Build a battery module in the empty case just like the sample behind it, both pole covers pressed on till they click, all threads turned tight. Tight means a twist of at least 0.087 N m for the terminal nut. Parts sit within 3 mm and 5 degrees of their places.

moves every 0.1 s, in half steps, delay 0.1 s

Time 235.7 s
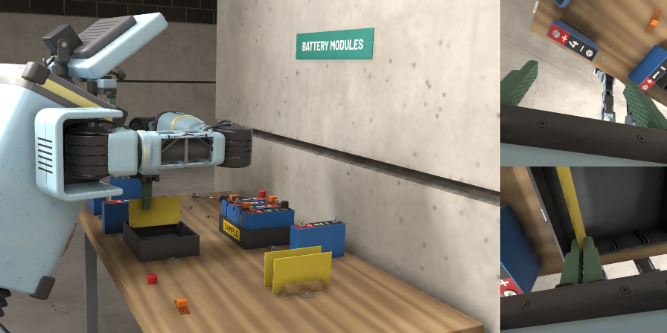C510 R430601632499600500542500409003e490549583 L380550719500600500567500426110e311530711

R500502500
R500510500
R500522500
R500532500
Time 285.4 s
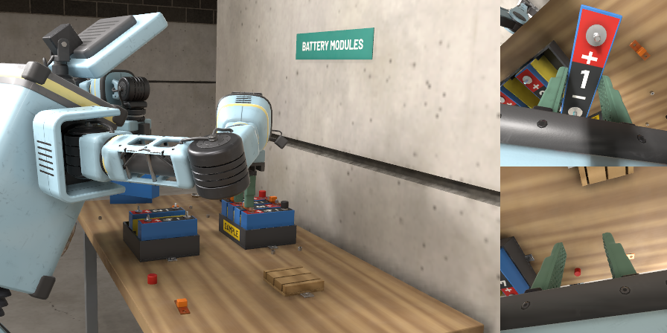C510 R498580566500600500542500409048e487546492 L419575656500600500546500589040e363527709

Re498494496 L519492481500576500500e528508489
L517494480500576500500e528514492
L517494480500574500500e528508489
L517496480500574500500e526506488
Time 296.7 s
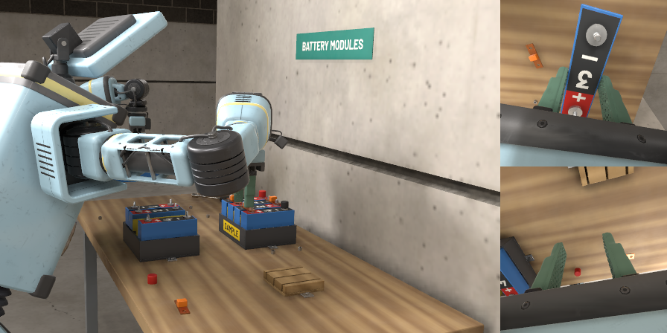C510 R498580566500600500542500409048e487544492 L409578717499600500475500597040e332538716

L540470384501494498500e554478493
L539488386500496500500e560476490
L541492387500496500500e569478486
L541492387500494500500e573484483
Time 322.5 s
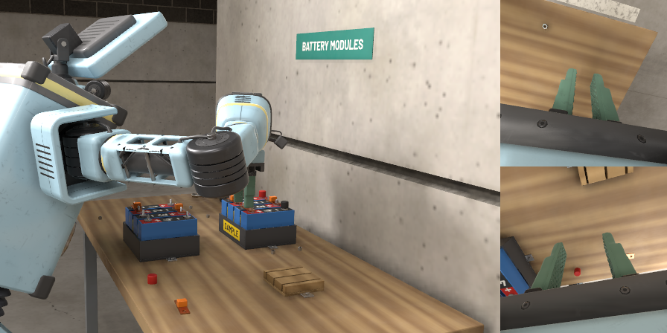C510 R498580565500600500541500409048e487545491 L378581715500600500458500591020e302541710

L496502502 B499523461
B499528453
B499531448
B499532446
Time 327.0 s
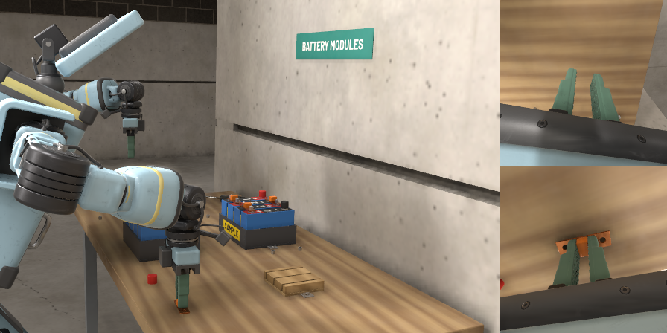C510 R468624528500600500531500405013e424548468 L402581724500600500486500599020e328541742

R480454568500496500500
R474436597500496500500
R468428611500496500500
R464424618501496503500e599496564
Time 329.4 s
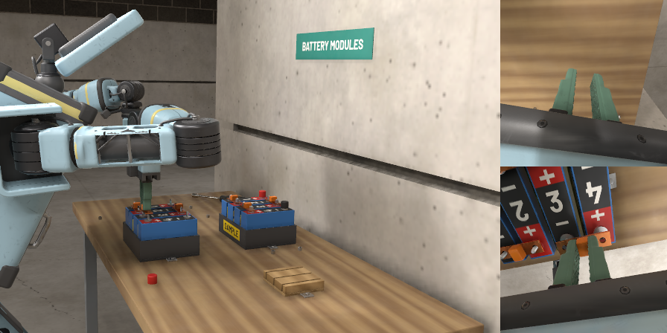C510 R435595608500600501542501409013e474542541 L402581724500600500486500599020e328541742

R500516500
R500514500
R500512500
R500508500
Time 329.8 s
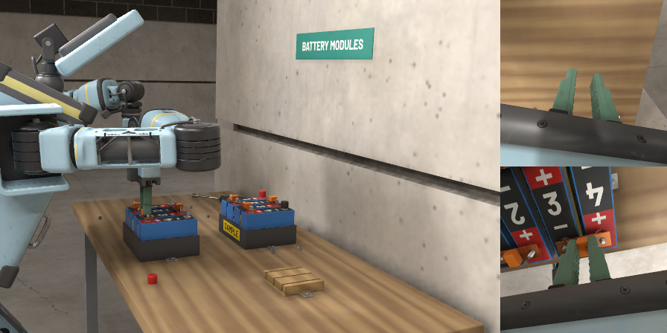C510 R435598608500600501542501409013e474544541 L402581724500600500486500599020e328541742

R500504500
hold
hold
R500500500500500500510
R500500500500500500507
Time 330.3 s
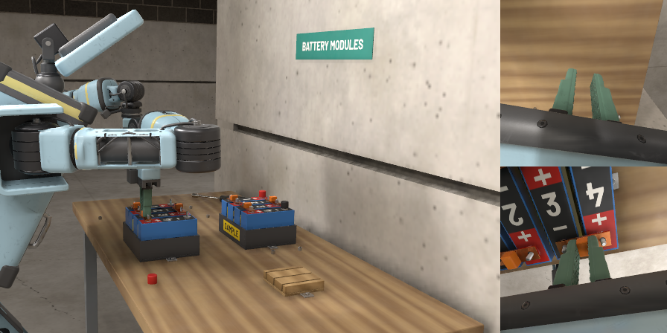C510 R435599608500600501542501409013e474545541 L402581724500600500486500599020e328541742

R500496500
R500482500
R500468500
R502468501
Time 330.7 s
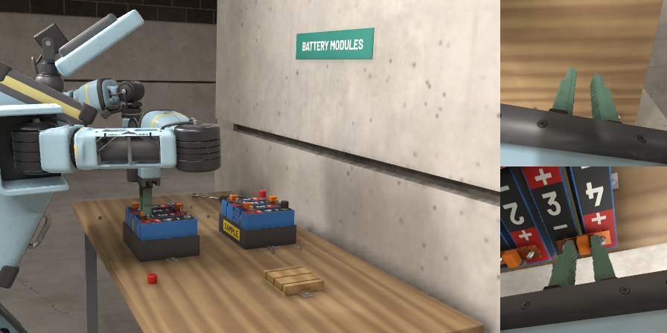C510 R435597608500600501542501409020e474544541 L402581724500600500486500599020e328541742

R506478501500496500500
R530490504499484502500
R558496509499468502503
R587500515500452500500
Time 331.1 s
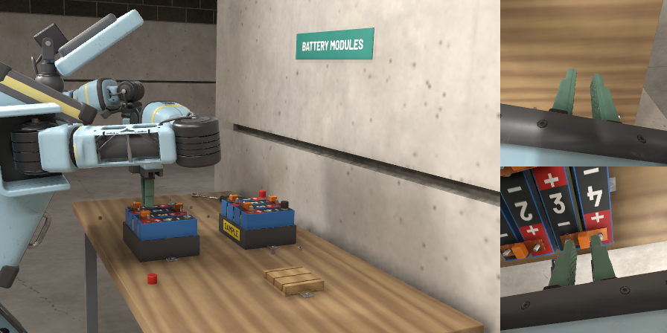C510 R437592608500600501547501412020e473542540 L402581725500600500486500599020e328541742

R606502518501442498500e498508487
R619502520500434500500e500504493
R623500521500430500500e501504503
R625500522501430498500e502504513
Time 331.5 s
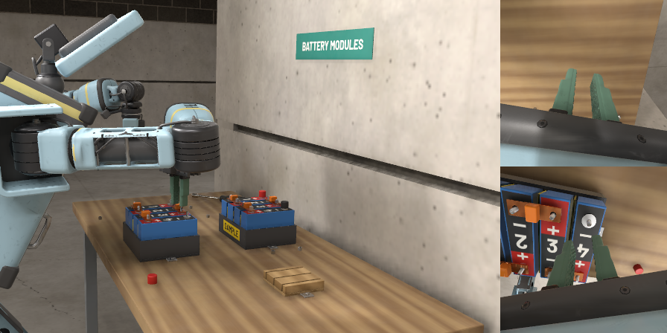C510 R459593613499600500579501438023e473544536 L402581724500600500486500599020e328541742

R625500522501430498500e503504523
R625500522501430498500e503502534
R622502522501430498500e503500546
R620514521499432497500e501504557
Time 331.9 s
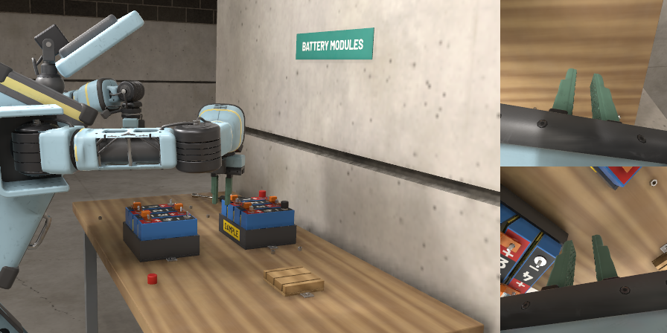C510 R486592618499600501599501486023e474545541 L402581724500600500486500599020e328541742

R616538521499436497500e498516564
R599560518501444498500e497526563
R570580512501460498500
R540576508499476497500
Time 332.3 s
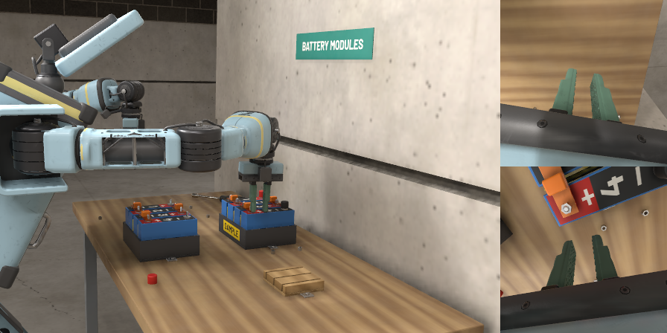C510 R510600622499600500595501533023e473548555 L402581725500600500486500599020e328541742

R516554505
R502530504
R499512502501500498500
hold
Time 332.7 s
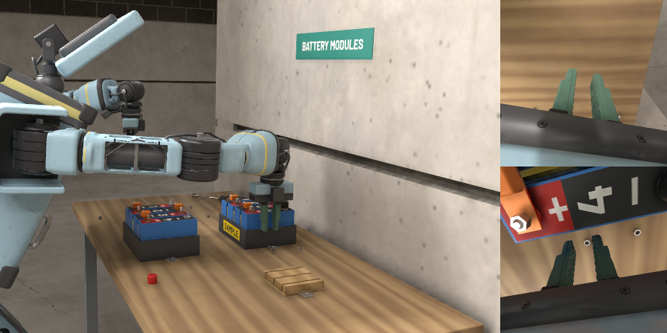C510 R516612623499600500591501542023e472554559 L402581724500600500486500599020e328541742

hold
hold
R503500495500482500500
R506502487500460500500
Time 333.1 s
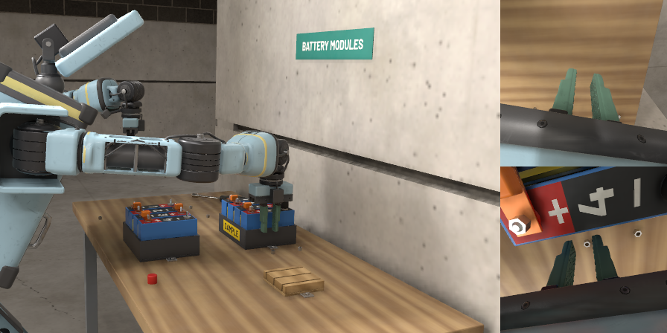C510 R516612623500600500590500544023e472554559 L402581724500600500486500599020e328541742

R509514477500436500500
R511528474500420500500e503508483
R511546478499432502500
R506554487500454500500
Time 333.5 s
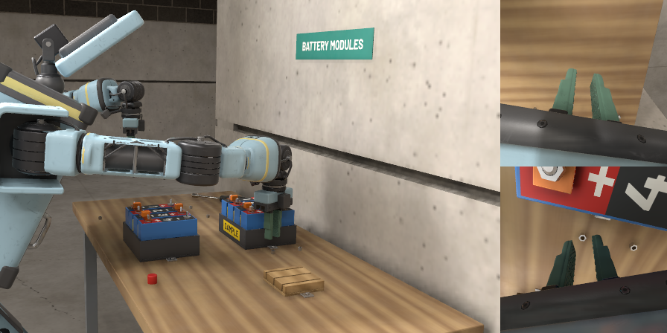C510 R518617619500600500558500581023e473555556 L402581724500600500486500599020e328541742

R501546494500478500500
R501530498
R500514500
hold
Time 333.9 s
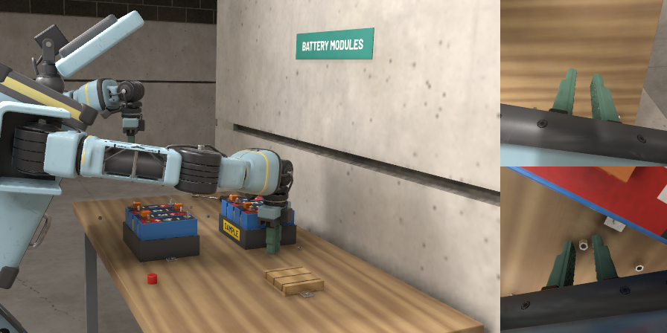C510 R518625617500600500546500589023e472560556 L402581724500600500486500599020e328541742

hold
R502500501
R502502501
hold
R500502500500502500477
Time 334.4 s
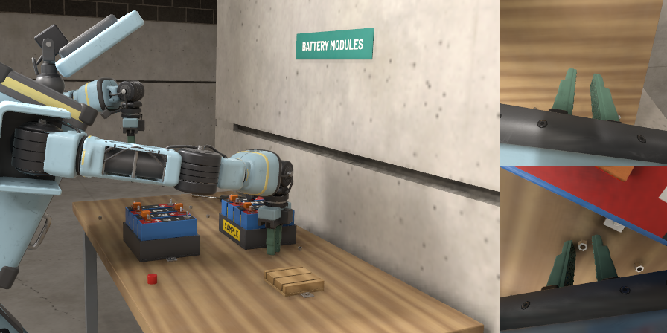C510 R519626617500600500546500589023e472560556 L402581724500600500486500599020e328541742

hold
hold
hold
R499496502
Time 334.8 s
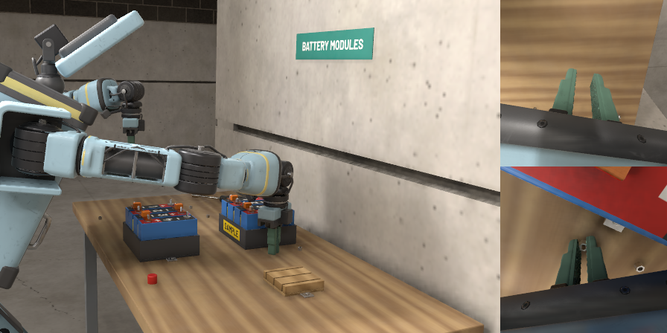C510 R519626617500600500547500588009e472560556 L402581724500600500486500599020e328541742

R499482502
R498462499500498500500
R492434498500494500500
R479414499500486500500e506454475
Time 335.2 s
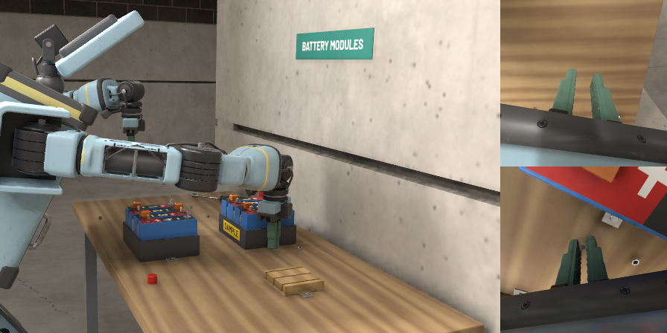C510 R518620617500600500546500589009e473559556 L402581725500600500486500599020e328541742

R449406499500468500500e506448459
R417408499499448502500e504454451
R393416496501430503500e500462446
R378428497501420503500e498468452
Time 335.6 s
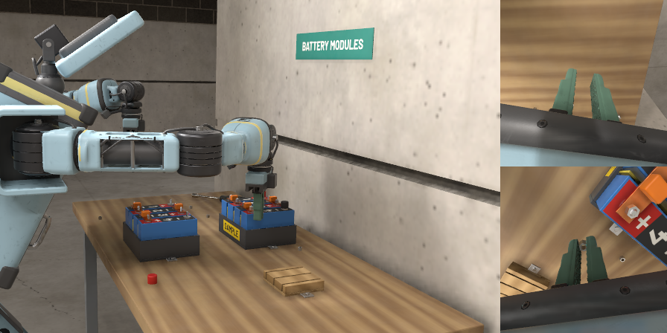C510 R505600617501600500518500598009e474549547 L402581724500600500486500599020e328541742

R374458496499418502500e498482468
R371486497498416503500e498496476
R373494498500416504500e499498483
R369502496498414503500e500504496
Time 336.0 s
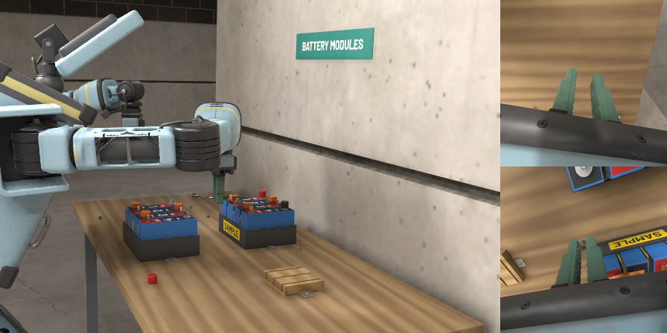C510 R478592616501600500457500590009e474544539 L402582725500600500486500599020e328541742

R371500497499416502500e501504505
R372502500501416503500e501500522
R376502500501418503500
R384500498499424502500
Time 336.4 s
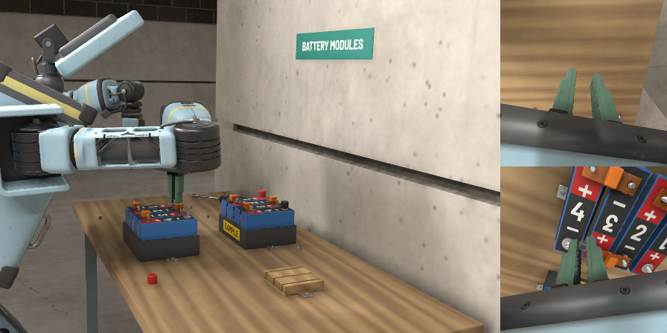C510 R450592614501600500412501547009e474544540 L402581724500600500486500599020e328541742

R409502499499442502500
R437504499501460503500
R468510499501478503500
R488516500
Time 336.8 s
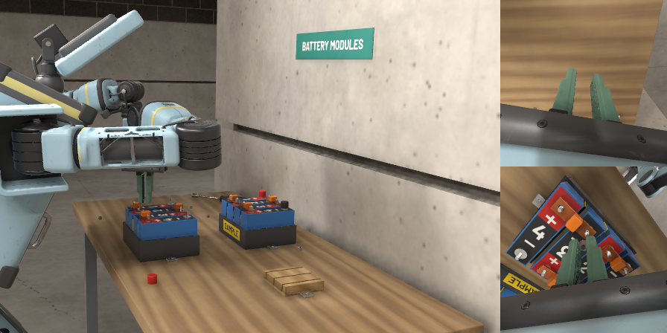C510 R432592613500600500401500510009e474544548 L402581725500600500486500599020e328541742

R497514501
hold
hold
hold
R502506501
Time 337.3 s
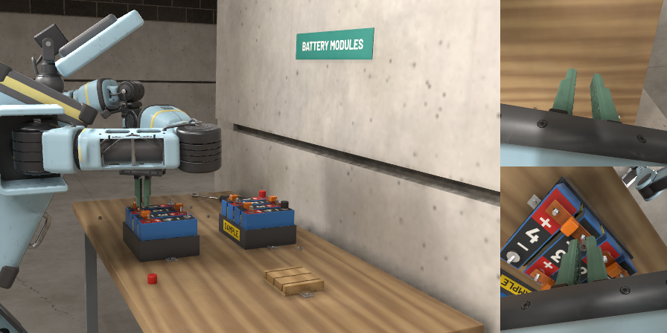C510 R432594613500600500400500509009e474546549 L402581724500600500486500599020e328541742

R502512504502500501500
R502512501
R501508498
R500504500
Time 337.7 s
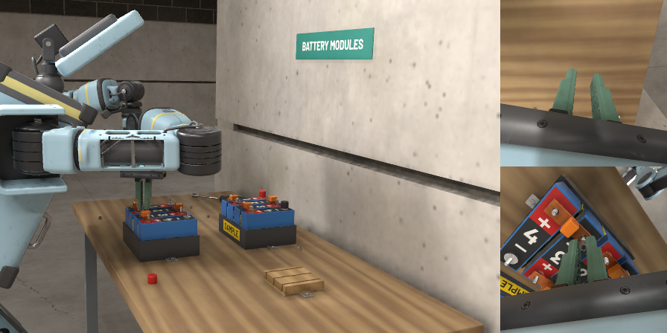C510 R432596614499600501400499509009e474547548 L402581724500600500486500599020e328541742

R502502501
R501502503
R499502502
R497502501
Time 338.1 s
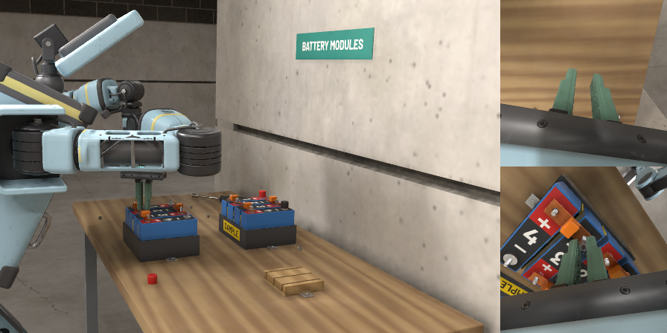C510 R432597614499600501400499509009e474548548 L402581724500600500486500599020e328541742

hold
R500504500
R500506500
R500508500
R502508501
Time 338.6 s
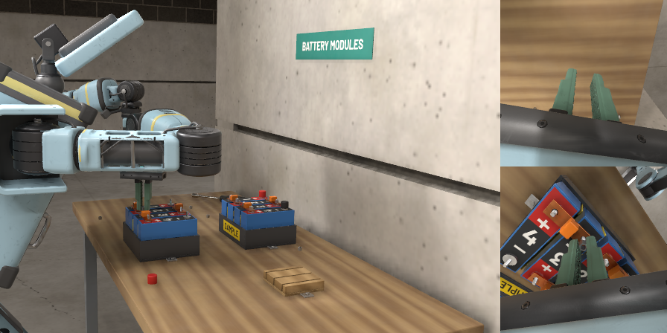C510 R432597614499600501400499509009e474548548 L402581724500600500486500599020e328541742

R502504501
hold
hold
R502500501500548500500e500492500
